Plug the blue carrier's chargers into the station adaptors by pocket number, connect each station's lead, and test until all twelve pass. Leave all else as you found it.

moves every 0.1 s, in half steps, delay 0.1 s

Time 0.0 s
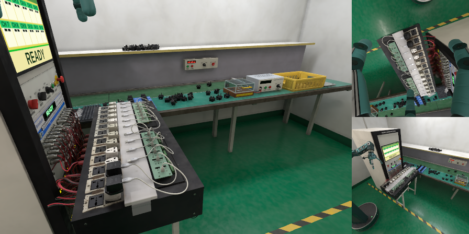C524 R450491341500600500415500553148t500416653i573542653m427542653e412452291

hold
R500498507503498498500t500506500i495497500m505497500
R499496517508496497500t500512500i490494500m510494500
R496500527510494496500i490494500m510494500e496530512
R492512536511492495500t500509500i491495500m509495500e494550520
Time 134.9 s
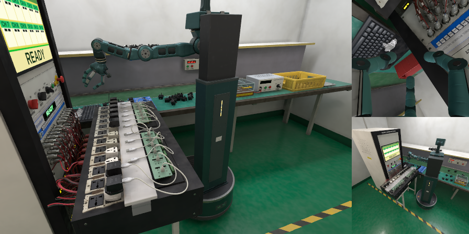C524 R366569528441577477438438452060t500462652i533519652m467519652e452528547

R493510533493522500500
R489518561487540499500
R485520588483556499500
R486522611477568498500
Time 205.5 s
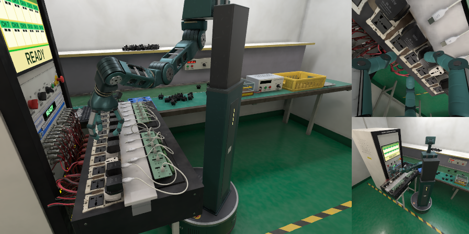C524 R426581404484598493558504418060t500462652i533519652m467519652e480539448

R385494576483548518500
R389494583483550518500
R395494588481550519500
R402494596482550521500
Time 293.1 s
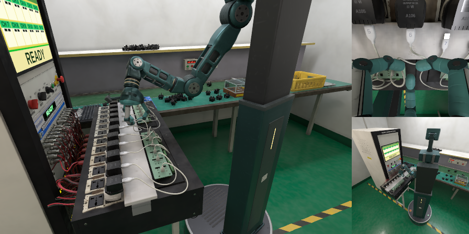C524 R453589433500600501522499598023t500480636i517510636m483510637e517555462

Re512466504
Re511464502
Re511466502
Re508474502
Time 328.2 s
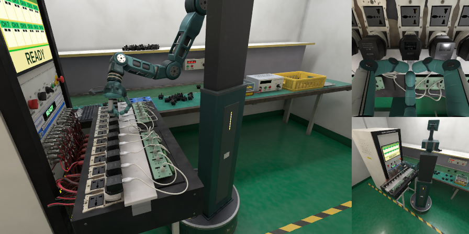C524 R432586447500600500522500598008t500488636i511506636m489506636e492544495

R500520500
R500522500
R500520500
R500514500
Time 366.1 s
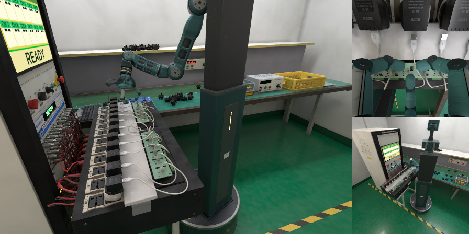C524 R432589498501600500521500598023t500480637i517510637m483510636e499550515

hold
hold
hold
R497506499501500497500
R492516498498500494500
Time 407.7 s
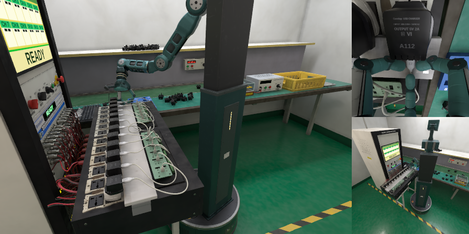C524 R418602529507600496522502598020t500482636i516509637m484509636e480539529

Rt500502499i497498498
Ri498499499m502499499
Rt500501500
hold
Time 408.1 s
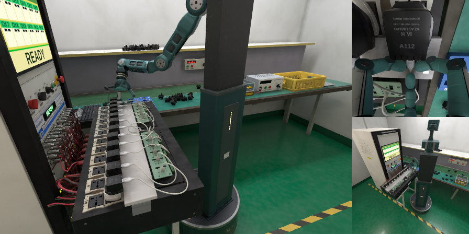C524 R418602529507600496522502598017t500483636i515509636m486508635e480539529

Rt500501499
hold
hold
R500498500t500502499i497498499m501500500
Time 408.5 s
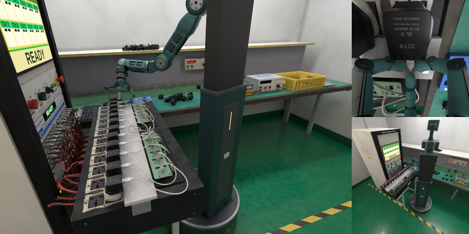C524 R418602529507600496522502598017t500483636i515509636m486508635e480539529

R500494500
R502490499499500503500
R502486499500502507500
R503486501499506513500
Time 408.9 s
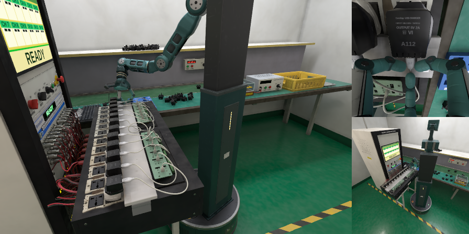C524 R418600528505600496522503597017t500483636i515509636m487508635e482541529

R503486501497510518500
R504488500497512521500
R505488497495510522500
R503490498496508519500
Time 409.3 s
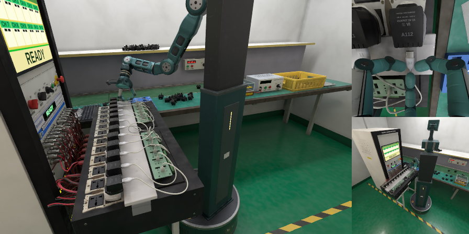C524 R418598528490599494529509595017t500483636i515509636m487507635e491546527

R500490500496508517500
R497494499498506511500
R496498498
hold
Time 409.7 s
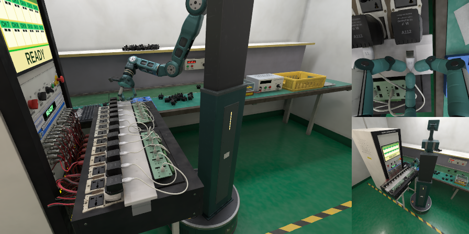C524 R418596528481598493532513594017t500483636i515509636m487507635e496548526

hold
hold
R497500499500502500500
R494500499500506500500
R493500497503506501500
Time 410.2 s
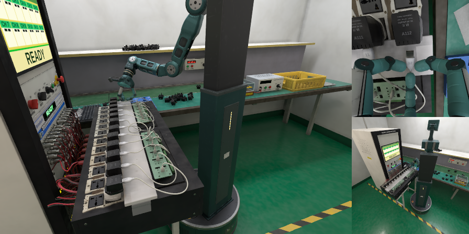C524 R417596528481598493533513594017t500483636i515509636m487507635e496548526

R493500497
R494500499
R494500499
hold
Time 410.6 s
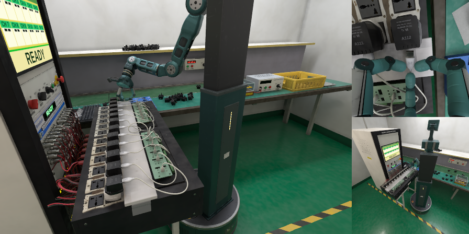C524 R416596527481598494534512593017t500483636i515509636m487507635e495548526

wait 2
R500498500
R497498499497502499500
R496500498
R496502498
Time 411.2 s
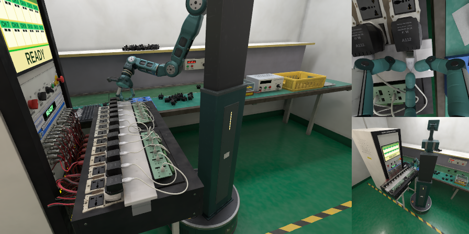C524 R415596527481598494535513593017t500483636i515509636m487507635e494548526

R498504497
R501504497502498499500
R501500497501496494500
R499496498502496489500
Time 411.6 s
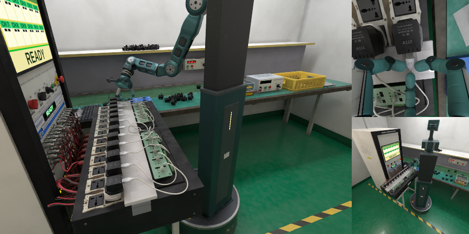C524 R415597527482598494535512593017t500483636i515509636m487507635e493547526

R497494502503494486500
R497496502505492485500
R497494502505494485500
R497494502505494485500
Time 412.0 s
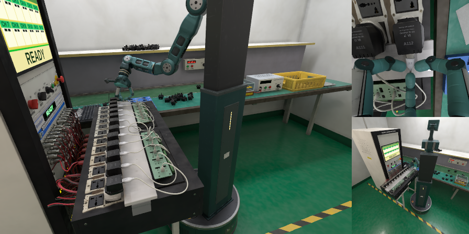C524 R415596527492600496531507595017t500483636i515509636m487507635e487544527

R497494502503494486500
R497494502503492486500
R497494502505492485500
R496496500505494485500i497498498m501500500
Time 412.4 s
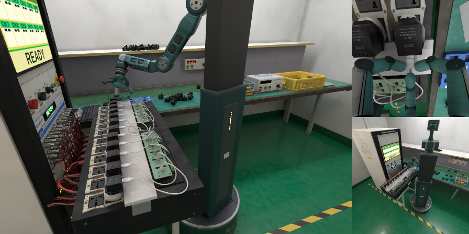C524 R415595527503600498527501596017t500483636i515509636m487507635e480540528

R497496499502498489500
R497494499t500503499
R498496501501500497500t500502499
hold
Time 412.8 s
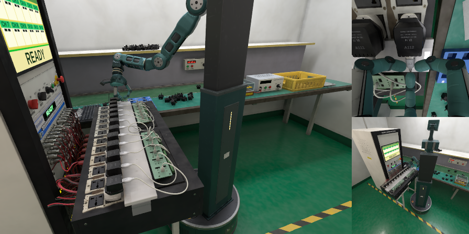C524 R414594528510600500525497597016t500483636i515509636m488507635e477537528

Ri498499498m499500500
hold
Ri497498498m501500500
R497498499t500504497i494496496m503498498
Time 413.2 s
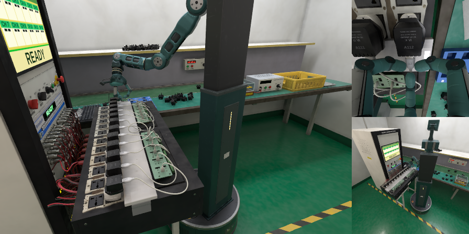C524 R414594528510599500525497597016t500483636i515509636m487507635e477537528

R494498499t500505497i493496496m504498498
R492498495i492496495m504498497
R491498496
Rt500506496i491495494m502499498
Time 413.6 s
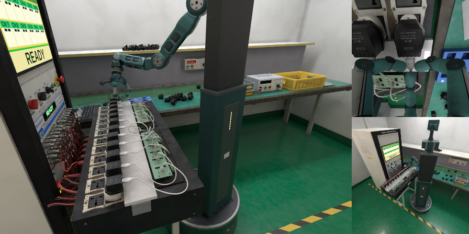C524 R413594527510599500525497597013t500483636i515509636m491505632e476536528

Rt500507495i490495493m503499498
Rt500508495i490494493
Rt500509494i489494492m503498498
Ri488493492
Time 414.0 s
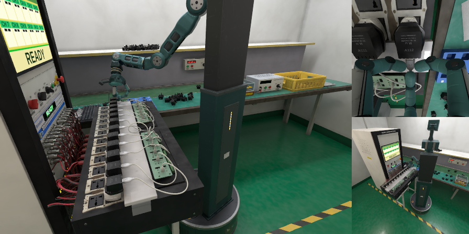C524 R413593527510599500525497597011t500483636i515509636m493504630e475536528

Rt500508495i490494493m501499500
R500500500t500504498i495497497
R503500501t500499500i500500499m499501501
R508504502502498496500i501501500m498501501
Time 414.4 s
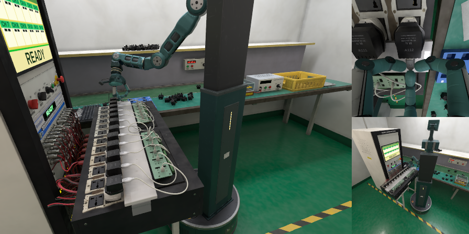C524 R413593527510600500525497597011t500483637i515509636m495503630e476536528

R514508503505496490500t500498500i502501500m497502501
R515510505506496487500t500497500i503502500m496502500
R515510505507496486500t500498500i501501501m493504503
R511506502506496491500i501500500m493504504
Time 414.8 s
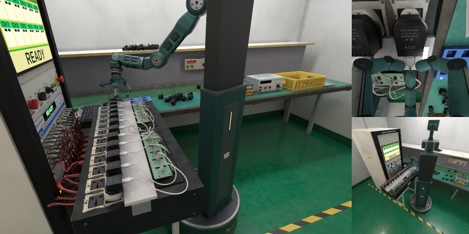C524 R416595528518598505522491597017t500480637i517510636m491505631e474535527

R504502500502498496500m493504505
hold
Rm497502502
Rt500502500i499500500m500500501
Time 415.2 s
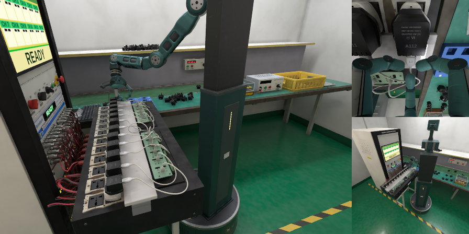C524 R417595528520598506521490597022t500480637i517510636m484509636e473535527

R500502500t500506500i496498500m503498501
R498504501
Rt500505500i496498500m504498500
Rt500504500i496498500m504498500
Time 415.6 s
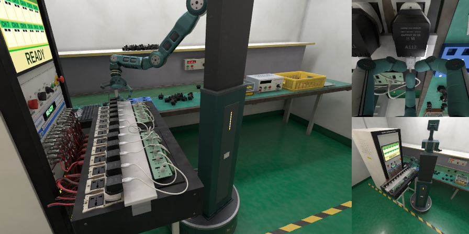C524 R417596528520598506521490597014t500485637i514508636m487508637e473534527

R501500502t500502498i497498498m504498497
Rt500506495i491495494m510494493
R498498501t500506495
R497496499t500504498i494497497m506497497
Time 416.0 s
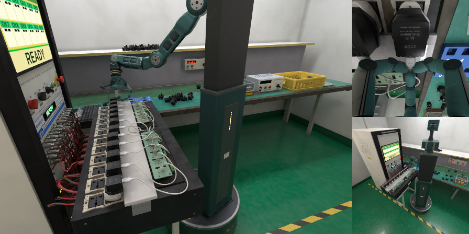C524 R417596529520598506521490597006t500488635i510506635m491505634e473534527

R494492499t500504498i495497497m504498497
R492490498m505497497
R489492498t500505498i494496496
R486494497
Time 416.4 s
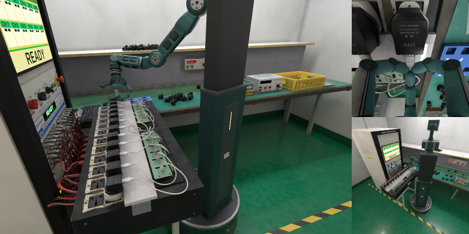C524 R416595529520598506521490597006t500488635i510506635m491505635e473534527

R483496496
R482496495i495497497m505497497
R480496494t500503498i496498498m504498498
R479496492i497498499m503498499
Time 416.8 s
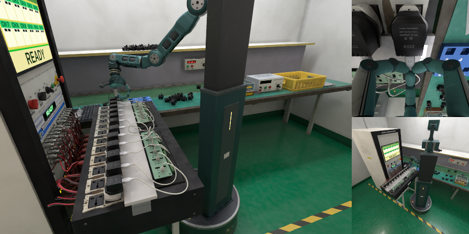C524 R415595528521598506521489597006t500489636i510506636m491505636e471532528

R477496493t500502499i498499499m502499499
R478496495
Rt500502499
R488498496t500502499i498499499m502499499
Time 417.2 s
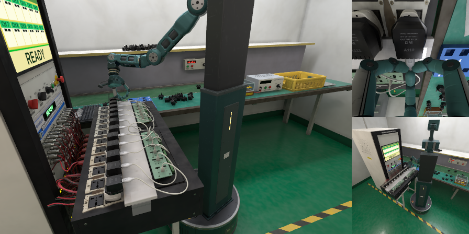C524 R414594528521598506521489597007t500488637i511506637m490506637e470531528

R494500499
R500502500
R502502499m501499499
Ri499499499
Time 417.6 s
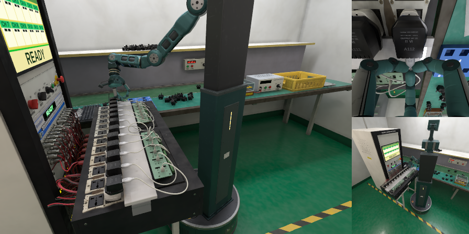C524 R414594528520598506521490597007t500488637i511506637m491505636e471533527

R500500500
hold
Rt500501499
Rt500500499i500500499m499501500
Rt500494499i504502499m494503500
Rt500490499i508505499m490506500
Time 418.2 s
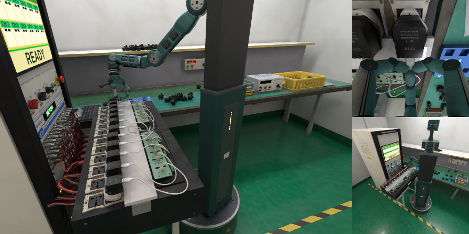C524 R415594528520598506521490597008t500487637i511507637m490506636e471533527

Rt500490500i508505500m490506501
hold
hold
Rt500499500
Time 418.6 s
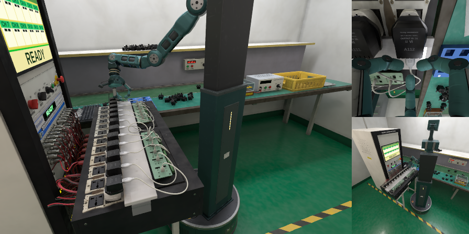C524 R414594528520598506521490597028t500478637i519511637m480511637e471533527

Rt500499500
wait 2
R500496500t500499500
R502490499
R503478501
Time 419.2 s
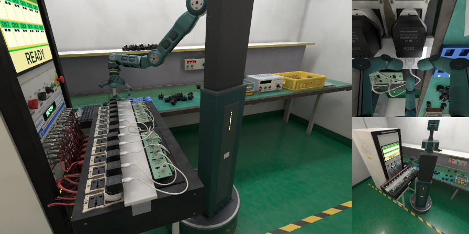C524 R415593528520598506521490597030t500476636i520512637m480512637e471533527

R503468501
R497464495499498503500
R488468484496496509500t500501500
R470480464492494521500
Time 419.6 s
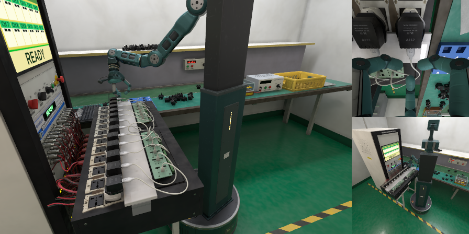C524 R413587527516599505520491598030t500476636i520512637m480512637e472533527

R450494444487490535500
R436496429483488544500
R430494424482490550500
R431486421482490554500
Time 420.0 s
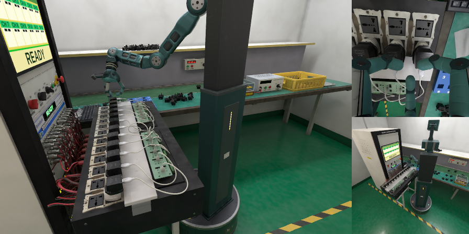C524 R400585513487599495513507599030t500477636i520512637m480512637e475536523

R432478420482492554500
R435466420482496557500
R439456420482498557500
R445446426481502560500
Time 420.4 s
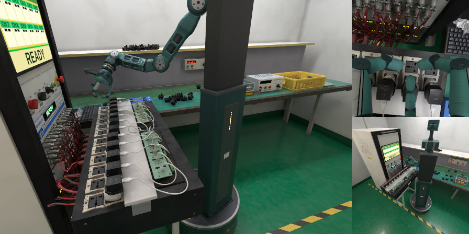C524 R385578495450585482503522597030t500477636i520512637m480512637e480541518

R450436432481506560500
R459430443481510560500
R467428452482514557500
R480440468486514545500
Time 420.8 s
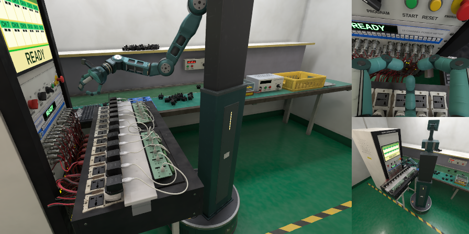C524 R375563482419554477497535594030t500477636i520512637m480512637e487545514

R489458483491512530500
R496478493495508518500
hold
R500498500
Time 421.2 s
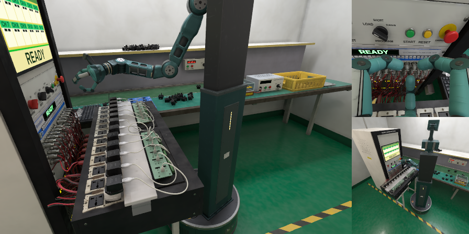C524 R373557480411541481498538592030t500477636i520512637m480512637e490546512

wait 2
R500500500t500505503i499500503m501499503
Rt500520508i502501513m503498513
Rt500537507i498499521m502499521
Rt500549498i495497520m505497520
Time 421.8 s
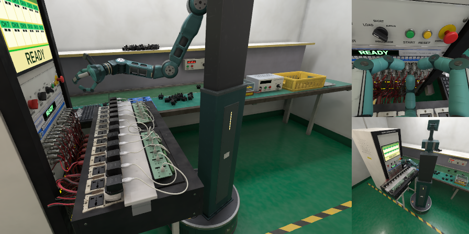C524 R373557480411541481497539592023t500488643i522512645m480512645e490546512

Rt500539492
Rt500525488
Rt500510492
Rt500501499i497498498m503498498
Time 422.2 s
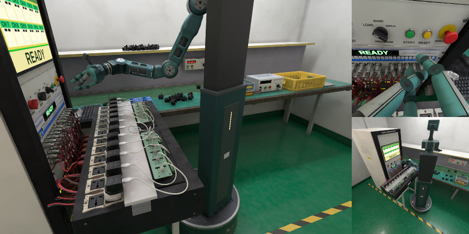C524 R373557480411541481497539592031t500533637i517510661m484509661e490546512

Rt500490507i494497489m505497489
Rt500477514i497498472m503498471
Rt500470515i503502461m497501458
Rt500475511i506503463m492504466
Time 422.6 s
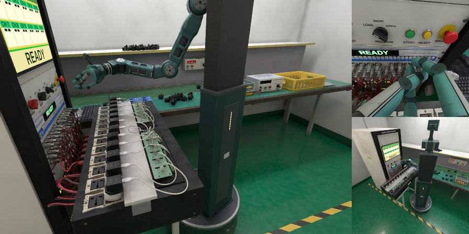C524 R373557480411541481497539592011t500522643i508505644m492505643e490546512

Rt500478511i506503475
Ri502501490m498501487
Rt500495502i503502497
Ri502501498
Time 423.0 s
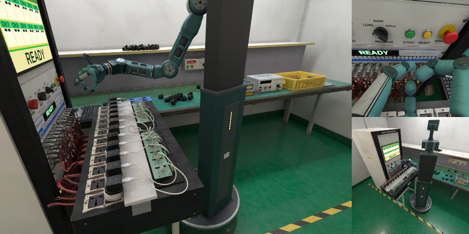C524 R373557480411541481497539592010t500502652i516509615m484509615e490546512

R488498496
R470498491
R451496486
R439498482
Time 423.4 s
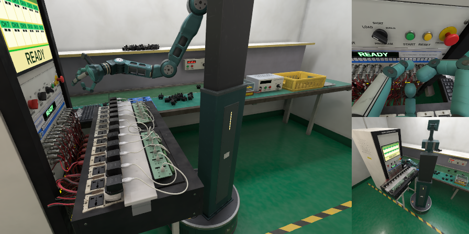C524 R369556479411541481497539592010t500500653i517510613m483510613e484543511

R435496480
R436496482
R450496485
R467498490
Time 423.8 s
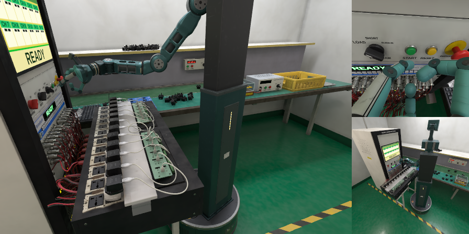C524 R355556475411541481497539592010t500500653i517510613m483510613e471534509

R480500494
R485498495
R486498497
R487498499
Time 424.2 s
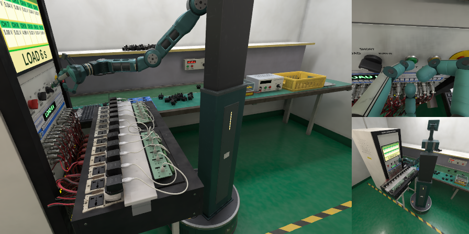C524 R352556473411541480497539592011t500502652i517510613m483510613e467530508

Rt500498501
R491500501500500500500
Rt500496502
Rt500495503
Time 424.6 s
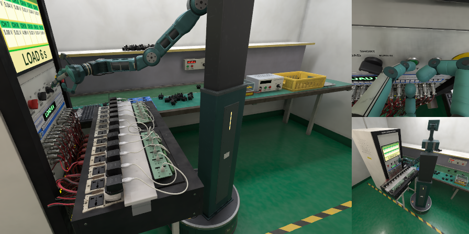C524 R351555473411541480497539592012t500504650i517510613m483510613e466529508

Rt500494504
R498500504t500493504
R503500505
R517500508t500493504
R533500510502500499500
